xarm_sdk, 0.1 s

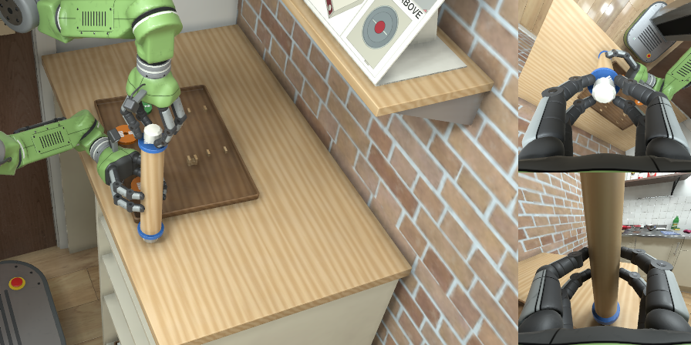R 405 -300 137, 31 -95 3, -95 -31 0, 38, tips 19 -26 146, 18 27 146, -18 27 146, -18 -26 146. L 407 -302 316, 1 0 -100, -65 76 -1, 26, tips 19 21 146, 18 -21 147, -18 -21 146, -18 21 146. Base. Camera 55 -1283 1272, 37 60 -71, 90 -41 12
right.set_servo_cartesian([405.5, -299.8, 137.2, 3.4, -88.2, 104.7])
right.set_gripper_position(253)
right.move_thumb(18.8, -26.3, 145.9)
right.move_index(18.4, 27.3, 146.0)
right.move_middle(-18.4, 27.3, 146.1)
right.move_ring(-18.4, -26.4, 146.0)
left.set_servo_cartesian([407.2, -302.0, 316.0, -179.6, 0.5, -139.7])
left.set_gripper_position(174)
left.move_thumb(18.7, 20.6, 146.3)
left.move_index(18.4, -21.1, 146.6)
left.move_middle(-18.4, -20.6, 146.0)
left.move_ring(-18.4, 21.3, 146.4)
base.move(0.0, 0.0, 0.0)

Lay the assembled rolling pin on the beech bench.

right.set_servo_cartesian([404.3, -301.1, 133.3, 17.0, -88.5, 90.8])
right.set_gripper_position(154)
right.move_thumb(18.5, 0.4, 135.0)
right.move_index(17.4, -9.8, 130.0)
right.move_middle(-19.4, -9.8, 130.6)
right.move_ring(-19.4, 9.4, 130.1)
left.set_servo_cartesian([407.6, -301.5, 315.2, -179.5, -0.2, -110.2])
left.move_index(18.4, -21.2, 146.2)
left.move_middle(-18.4, -20.7, 146.0)
left.move_ring(-18.4, 21.2, 146.4)
base.move(0.1, 0.0, 0.0)
